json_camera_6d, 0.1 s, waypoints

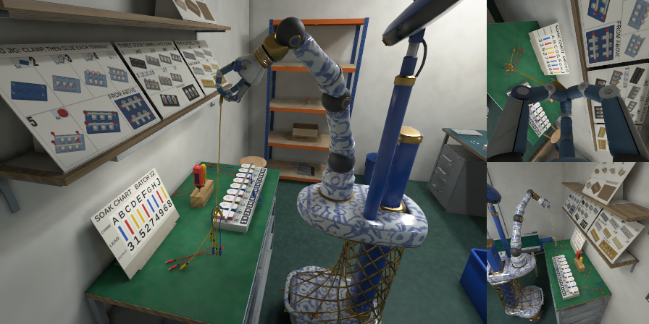R -65 -204 773, -74 50 45, -29 -84 46, 1, tips 0 -9 130, 8 2 134, -9 2 134. Base. Camera 837, 0 -90 -43
{"arm": {"position": [-0.065, -0.204, 0.773], "rotation": [-0.607, -0.205, -0.768, -0.295, -0.839, 0.457], "gripper": 0.001, "thumb": [0.000, -0.009, 0.130], "index": [0.008, 0.002, 0.134], "middle": [-0.009, 0.002, 0.134]}, "base": [0.000, 0.000, 0.000]}

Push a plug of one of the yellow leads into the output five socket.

{"arm": {"position": [-0.064, -0.204, 0.773], "rotation": [-0.604, -0.210, -0.769, -0.295, -0.837, 0.460], "gripper": 0.000, "thumb": [0.000, -0.007, 0.128], "index": [-0.005, -0.003, 0.125], "middle": [0.004, -0.002, 0.124]}, "base": [0.000, 0.000, 0.000]}
